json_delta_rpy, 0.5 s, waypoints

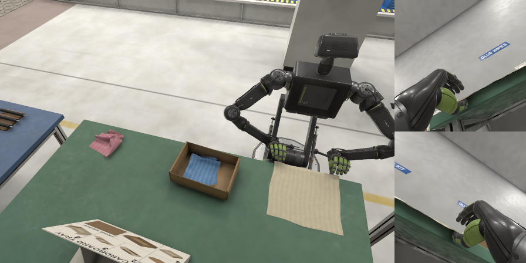R 478 -121 10, 99 15 -3, 3 0 100, 26, tips 15 25 124, 21 65 125, 4 66 125, -13 66 122, -28 67 109. L 474 121 6, 99 -16 -5, -5 0 -100, 24, tips 15 -27 125, 21 -67 125, 4 -65 125, -12 -66 122, -28 -67 109. Base. Camera 1294 -276 1014, -64 -22 -73, -31 95 -2

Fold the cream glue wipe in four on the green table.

{"right": {"position": {"x": 0.0, "y": -0.1, "z": -0.1}, "grip": 0.10, "thumb": {"thumb_x": -0.1, "thumb_y": 8.5, "thumb_z": 0.1}, "index": {"index_x": 0.0, "index_y": -9.5, "index_z": 0.1}, "middle": {"middle_x": 0.0, "middle_y": -9.6, "middle_z": 0.1}, "ring": {"ring_x": 0.0, "ring_y": -9.6, "ring_z": 0.0}, "little": {"little_x": 0.0, "little_y": -9.7, "little_z": 0.0}}, "left": {"position": {"x": 0.0, "y": 0.1, "z": 0.0}, "grip": 0.06, "thumb": {"thumb_x": 0.1, "thumb_y": -10.5, "thumb_z": 0.0}, "index": {"index_x": 0.0, "index_y": 9.0, "index_z": 0.1}, "middle": {"middle_x": 0.0, "middle_y": 9.6, "middle_z": 0.1}, "ring": {"ring_x": 0.0, "ring_y": 9.6, "ring_z": 0.0}, "little": {"little_x": 0.9, "little_y": 9.7, "little_z": 0.0}}, "base": {"forward": 0.2, "left": 0.0, "turn_left": 0.0}}
